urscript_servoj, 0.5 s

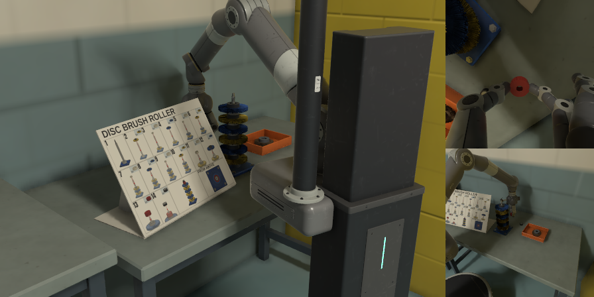R joints -14 44 -13 81 -7 66 -80, 699 57 71, 0 0 -100, 50 86 0, 33, tips 0 -30 175, 30 107 170, 0 27 178, -30 106 171. Torso joints 639. Base. Camera -873 792 651, 83 -44 -34, -47 -88 0
servoj([-0.2403, 0.7691, -0.2290, 1.4163, -0.1228, 1.1452, -1.3882])
rq_move(200)
set_thumb([0.000, -0.030, 0.175])
set_index([0.030, 0.107, 0.170])
set_middle([0.000, 0.027, 0.178])
set_ring([-0.030, 0.106, 0.171])
set_torso([0.639])
set_base([0.000, 0.000, 0.0000])

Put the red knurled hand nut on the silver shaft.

servoj([-0.2653, 0.5787, -0.2790, 1.4340, -0.2152, 1.3606, -1.4511])
rq_move(225)
set_thumb([0.000, -0.016, 0.172])
set_index([0.030, 0.097, 0.176])
set_middle([0.000, 0.006, 0.171])
set_ring([-0.030, 0.097, 0.175])
set_torso([0.638])
